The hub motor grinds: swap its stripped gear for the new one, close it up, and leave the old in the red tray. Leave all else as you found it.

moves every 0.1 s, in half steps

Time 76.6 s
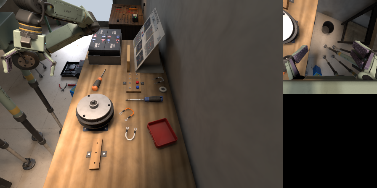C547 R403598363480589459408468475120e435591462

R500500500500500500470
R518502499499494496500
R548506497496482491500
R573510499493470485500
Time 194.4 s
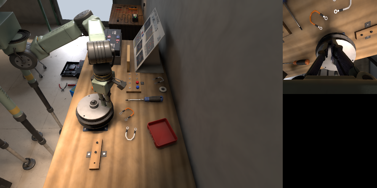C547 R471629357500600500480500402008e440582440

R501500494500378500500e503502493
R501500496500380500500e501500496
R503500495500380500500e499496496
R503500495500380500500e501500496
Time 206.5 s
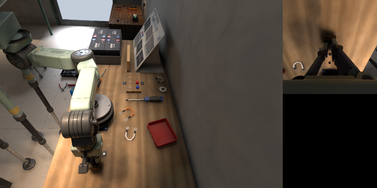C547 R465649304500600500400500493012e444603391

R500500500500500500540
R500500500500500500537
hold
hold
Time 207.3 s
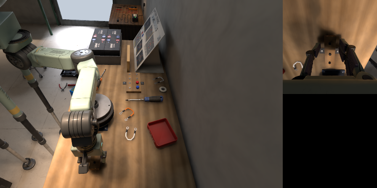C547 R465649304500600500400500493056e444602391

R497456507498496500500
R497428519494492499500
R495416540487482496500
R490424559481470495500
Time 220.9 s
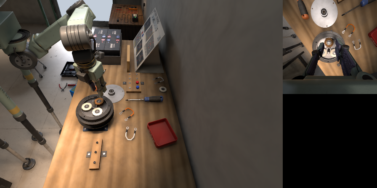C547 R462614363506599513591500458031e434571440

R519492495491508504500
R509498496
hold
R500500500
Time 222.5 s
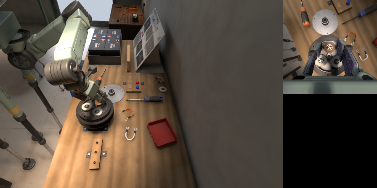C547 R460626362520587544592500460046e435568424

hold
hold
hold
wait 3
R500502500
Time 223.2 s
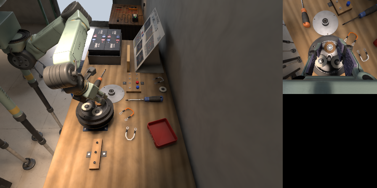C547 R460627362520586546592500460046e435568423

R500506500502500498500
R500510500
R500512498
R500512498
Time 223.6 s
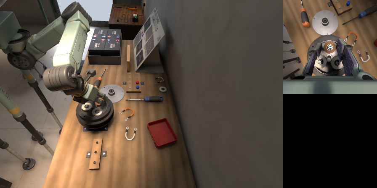C547 R460629362521586547592500460046e435568423

R500512500
R500512500
R500512500
R500508500
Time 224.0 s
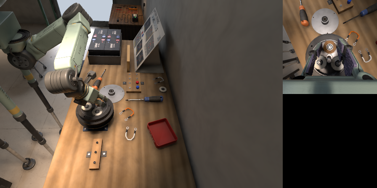C547 R460631362521586547592500460046e436570423

R500504500
R500500500
hold
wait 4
R500500500500500500488
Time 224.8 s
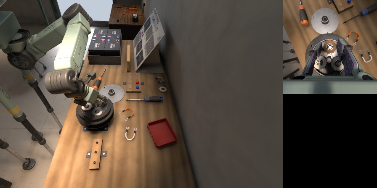C547 R460631362521586547592500460046e436570423

hold
hold
hold
hold
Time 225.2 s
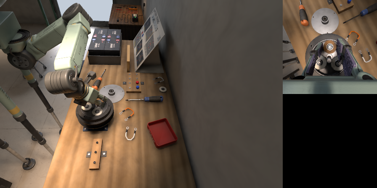C547 R460631362521586547592500460041e436570423

hold
R500500500500500500490
hold
hold
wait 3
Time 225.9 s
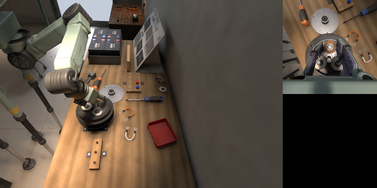C547 R460631362521586547592499460041e436570423

R500496500
R500492500
R500490500
R500488500
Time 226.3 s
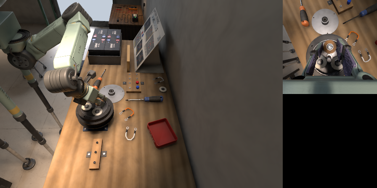C547 R460630362521586547592500460041e436569423

R500488500
R500488500
R500490500
R500492500
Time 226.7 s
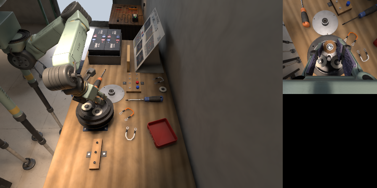C547 R460627362521586547592499460041e435568423

hold
hold
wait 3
R500494502494500503500
R501486504489500506500
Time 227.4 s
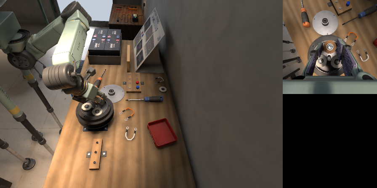C547 R460627362520587546592500460041e435568424

R503478508483500507500
R504472509475500510500
R506460509466500514500
R507452507460500517500
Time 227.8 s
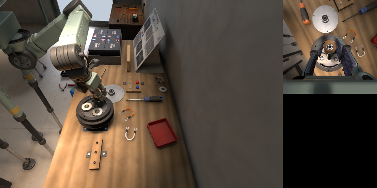C547 R461621364513595529592500460041e434568434

R511458504466502516500
R514472500475504510500
R523482494485508507500e510522510
R533492490492516503500
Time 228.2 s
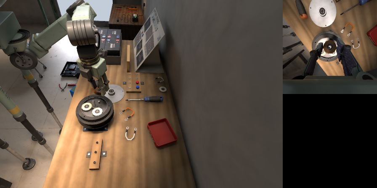C547 R464613364505599509590500457041e434572442

R557504480498530502500
R577514474500540500500
R582524471500548498500
R580528471500550498500
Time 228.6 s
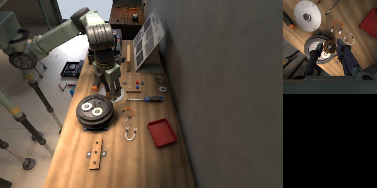C547 R479616359505600507575501434041e439578434

R574528473500550498500
R570530473499552496500
R565528476503552491500
R561526477506548487500
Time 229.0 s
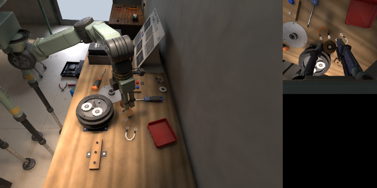C547 R494622353509600505546500411041e443584425

R558524473506548479500
R555524476508544474500
R553522478505544471500
R551522477503542471500
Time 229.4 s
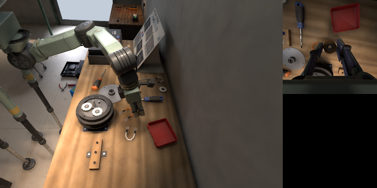C547 R506627348526596504514500401041e444586422

R553522478501542469500
R555526478499544470500
R561528477497546472500
R566530474496544476500
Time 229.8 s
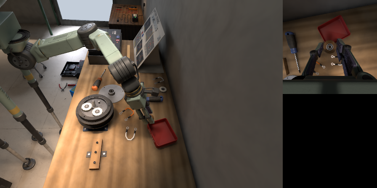C547 R518633343545589492482500402041e446591426

R565528476496538487500
R558524482497532494500
R542516486497522496500
R528510489500514498500
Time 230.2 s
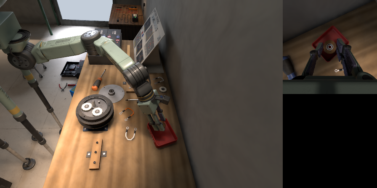C547 R529638339547586479460500409041e448598424

R513504494500506498500
R504502497
hold
hold
hold
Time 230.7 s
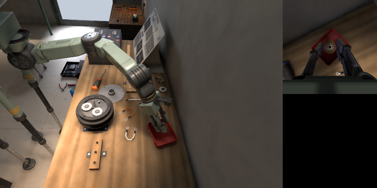C547 R531639338547586478457500410041e448599423

R504512497
R507526495
R507540495
R504546497
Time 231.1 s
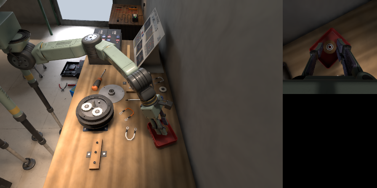C547 R532643337547586478457500410041e449601422

R500542500
R500530500
R500516500
R500510500
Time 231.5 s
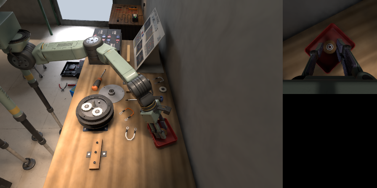C547 R532650337547586478457500410041e449604422

R500506500
hold
hold
R500500500500500500513
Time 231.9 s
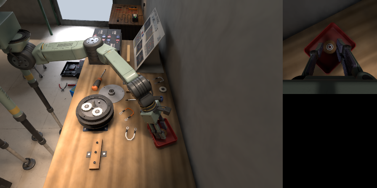C547 R533651337547586478457500410041e449605423

hold
hold
hold
hold
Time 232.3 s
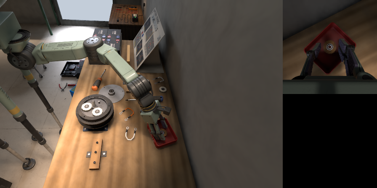C547 R532651337547586478457500410054e449605423

hold
R500486500
R500458500
R498442502
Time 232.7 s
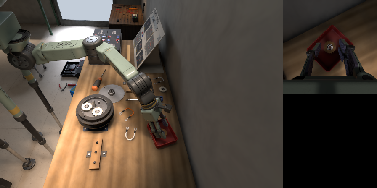C547 R533645337547586478457500410054e449603422

R499442506
R502458514500498500500
R504470522500496500500
R505482538500494500500
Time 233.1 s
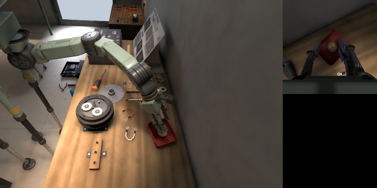C547 R533637341547586479459500409054e448598423

R507494562500488500500
R510502588500482500500
R510504604500476500500
R511504608500474502500
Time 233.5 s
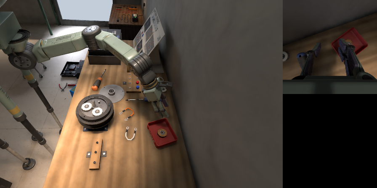C547 R535637360550585486473500404054e446597435

R511506610500472502500
R512506612500470500500
R512506612500470500500
R511506610500472500500
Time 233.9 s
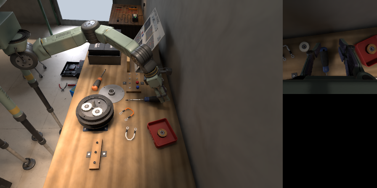C547 R538638384552585496494499400054e443595448

R513506609502474502500
R512506603502476502500
R510504588500482500500
R507504562500488500500
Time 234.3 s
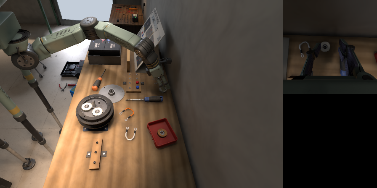C547 R540639405551586505510500400054e439595457

R504506534
R500508512
R501508504
R500508500
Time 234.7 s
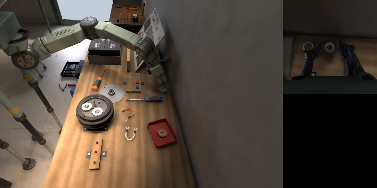C547 R541641408551586506511500401054e438596459

R500508500
R500506500
hold
hold
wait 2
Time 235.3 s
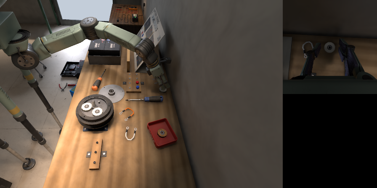C547 R541642408551586506511500401054e438596459

hold
R500512500
R500524502e505518503
R502536502
R502538502
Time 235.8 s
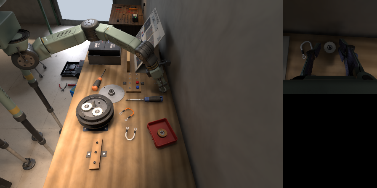C547 R541646408551586506511500401054e438599460

R500532500
R500520500
R500512500
R500508500
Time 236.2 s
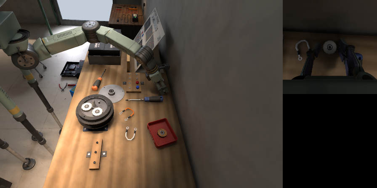C547 R541651408551586506511500401054e439602460

hold
hold
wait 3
R500500500500498500480
hold
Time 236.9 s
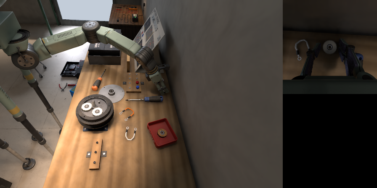C547 R541652408551586506512500401053e439602460

R500500500500500500500
hold
hold
hold
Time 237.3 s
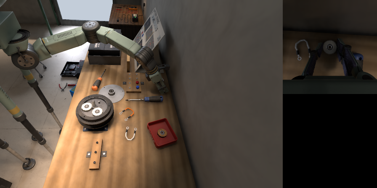C547 R541652408551586506511500401041e439602460

hold
hold
R500500500500500500490
hold
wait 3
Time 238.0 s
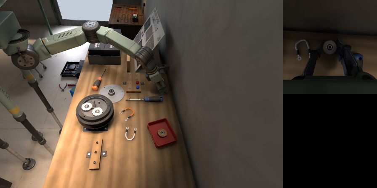C547 R541652408551586506511500401041e439602460

R500488500
R500476500
R500460500
R496452499
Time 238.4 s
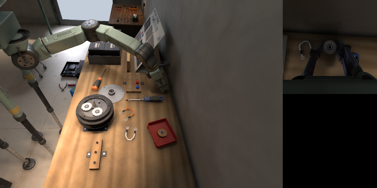C547 R541646408551586506511500401041e439600460

R486448492500496502500
R471452483499492504500
R443454465497482515500
R419458454494474525500
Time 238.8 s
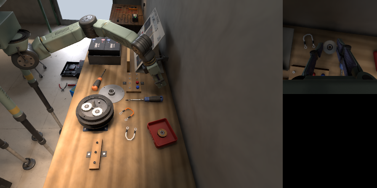C547 R532636403544589509521499402041e438593458

R409462447492468534500
R410468449488464537500
R408468449486462537500
R408468451486462533500
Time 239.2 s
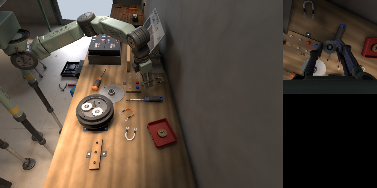C547 R512628392519598509545499411041e439587451

R403468448486458525500
R398468443491456516500
R399466445495456509500
R398466443497456505500
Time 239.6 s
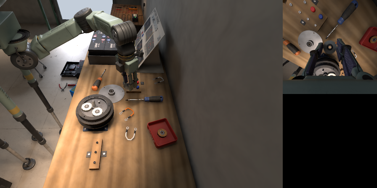C547 R491621381507600507571500429041e437582449

R398468443498458502500
R396468443498460502500
R401470447498466502500e489468482
R410472449500470502500e490472479
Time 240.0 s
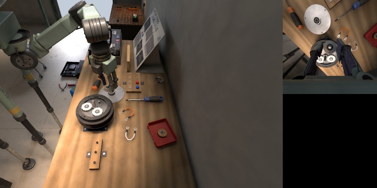C547 R469614369505600508587499451041e434574447

R439486464502480502500e498486480
R466502480504490499500e507500484
R482516489511494496500e514510477
R486528490523494490500e511500461
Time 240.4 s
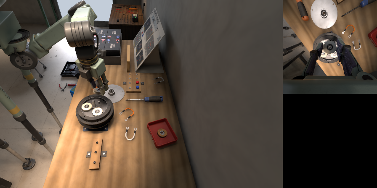C547 R462615365507599515591500459041e435572443

R490544488536494485500e509488437
R494550489542498482500
R496540491534500484500
R497526492523500490500
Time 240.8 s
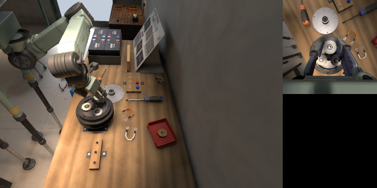C547 R461625363517590540592500460041e436570429

R497516494513500494500
R499510496508500497500
R500506498
R500500498502500500500
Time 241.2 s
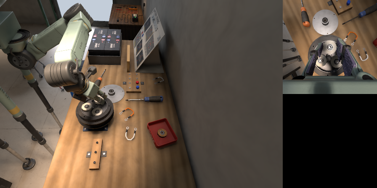C547 R460627362519587545592500460041e436570425

R500500500
hold
hold
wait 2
R500502500502500500500
